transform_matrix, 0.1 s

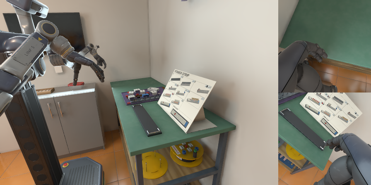R 321 -260 313, 0 0 -100, 99 17 0, 96, tips 15 -12 123, 21 106 124, 4 106 125, -13 107 122, -28 104 102. L 351 652 263, -2 -55 -83, -76 -53 37, 66, tips 15 -6 124, 24 -87 126, 6 -87 125, -10 -40 66, -22 -39 60. Base. Camera 417 -909 454, 20 92 -33, 97 -23 -6
right matrix: -0.172 0.985 0.002 0.321 0.985 0.172 0.000 -0.260 0.000 0.002 -1.000 0.313; gripper: 0.096; thumb: 0.015 -0.012 0.123; index: 0.021 0.106 0.124; middle: 0.004 0.106 0.125; ring: -0.013 0.107 0.122; little: -0.028 0.104 0.102
left matrix: 0.647 -0.762 -0.022 0.351 -0.644 -0.531 -0.550 0.652 0.408 0.370 -0.835 0.263; gripper: 0.066; thumb: 0.015 -0.006 0.124; index: 0.024 -0.087 0.126; middle: 0.006 -0.087 0.125; ring: -0.010 -0.040 0.066; little: -0.022 -0.039 0.060
base: 0.000 0.000 0.000

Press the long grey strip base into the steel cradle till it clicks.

right matrix: -0.173 0.985 0.000 0.322 0.985 0.173 0.001 -0.260 0.001 0.000 -1.000 0.313
left matrix: 0.647 -0.762 -0.024 0.352 -0.645 -0.531 -0.549 0.652 0.406 0.371 -0.835 0.262; thumb: 0.015 -0.007 0.124; middle: 0.006 -0.088 0.125; little: -0.021 -0.039 0.060
base: 0.037 -0.039 -0.061
